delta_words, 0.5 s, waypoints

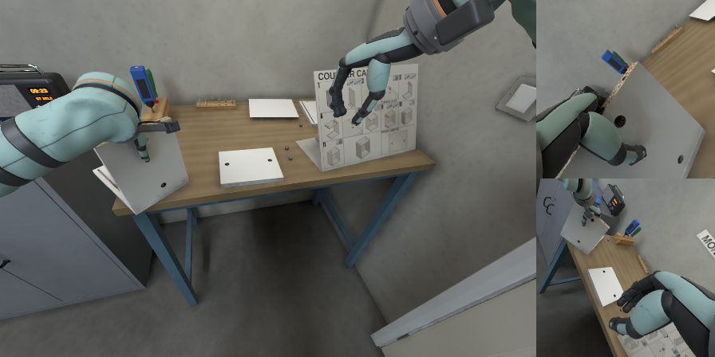R 128 136 298, 0 100 0, -62 0 78, 18, tips 12 24 105, 18 55 105, 4 55 106. L -271 289 394, -10 98 17, 50 19 -84, 36, tips 13 -15 104, 17 -64 105, 3 -63 105. Base. Head -14 32. Camera 440, 3 68 73, 100 -5 0

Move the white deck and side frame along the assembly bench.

R right 1 close 1t500501500i500500500m500500500 L right 3 down 2 away 2 tipnear 3 ccw 22 tipright 3 open 1t500500500i500500500m500500500 B500500500
